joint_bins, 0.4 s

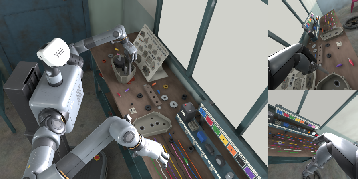R joints 52 101 -21 125 92 -79 46, 517 -299 450, 0 0 -100, 100 0 0, 96, tips 17 -13 122, 29 106 123, 6 107 125, -18 107 121. L joints -32 56 50 120 95 -82 -33, 365 510 242, 5 -2 -100, -86 52 -5, 4, tips 16 -35 123, 24 -56 125, 6 -55 124, -13 -42 57. Torso joints 687. Base. Camera 451 -707 1303, -2 66 -75, 99 9 5

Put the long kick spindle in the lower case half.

128 128 128 128 128 128 128 255 128 128 128 128 128 128 128 128 128 128 128 128 117 107 129 123 123 128 100 0 128 128 128 128 128 128 128 128 128 128 128 128 128 128 128 128
